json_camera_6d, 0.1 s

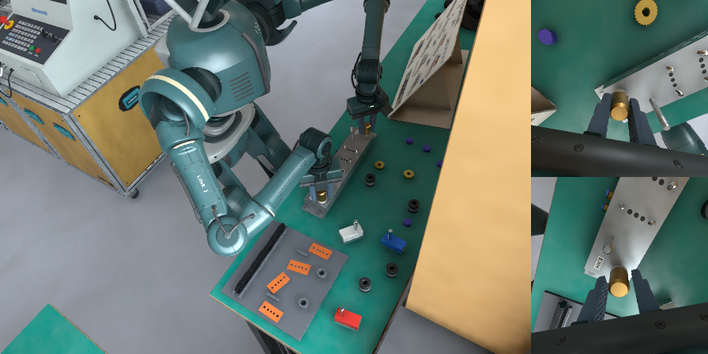R 155 49 1103, 18 62 76, 98 -17 -9, 33. L 312 -152 1229, 17 62 76, -95 30 -3, 23. Base. Camera 961, -17 -62 -76
{"right": {"position": [0.155, 0.049, 1.103], "rotation": [-0.078, -0.763, 0.641, 0.981, -0.173, -0.086], "gripper": 0.033}, "left": {"position": [0.312, -0.152, 1.229], "rotation": [0.244, 0.725, -0.644, -0.955, 0.297, -0.028], "gripper": 0.023}, "base": [0.000, 0.000, 0.000]}

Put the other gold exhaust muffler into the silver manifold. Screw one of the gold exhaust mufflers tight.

{"right": {"position": [0.155, 0.047, 1.102], "rotation": [-0.563, -0.570, 0.599, 0.808, -0.532, 0.253], "gripper": 0.033}, "left": {"position": [0.312, -0.152, 1.229], "rotation": [0.245, 0.725, -0.643, -0.954, 0.297, -0.028], "gripper": 0.013}, "base": [0.000, 0.000, 0.000]}
